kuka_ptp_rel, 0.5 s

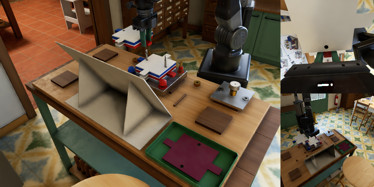R joints 38 21 82 0 77 69, 372 -329 190, 0 0 -100, -96 29 0, 25. Torso joints 328. Base. Camera 1228 34 645, -71 -34 -62, -39 92 -6

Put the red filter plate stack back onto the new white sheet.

PTP_REL {A1 -13.98, A2 -4.85, A3 5.04, A4 0.00, A5 -0.16, A6 13.98}
GRIP(0.0)
